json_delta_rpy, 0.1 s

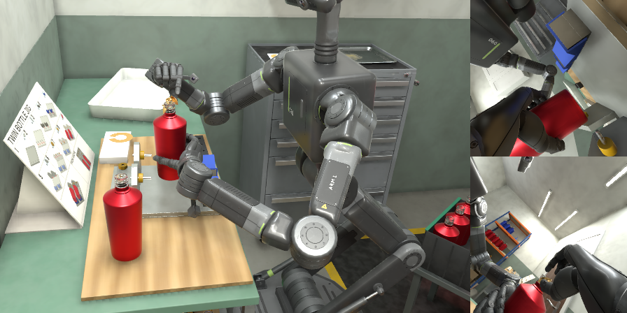R 434 -5 317, 3 91 -42, -17 42 89, 8, tips 15 31 124, 16 63 125, 6 44 74, -10 40 66, -21 39 60. L 454 41 167, 60 -79 -10, 80 60 2, 70, tips 17 0 125, 21 -85 126, 5 -85 126, -12 -86 121, -26 -87 109. Base. Camera 554 1194 762, -21 -86 -46, -98 21 5

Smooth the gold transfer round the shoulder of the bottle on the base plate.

{"right": {"position": {"x": 2.9, "y": -1.7, "z": -0.6}}, "left": {"grip": 0.57}}
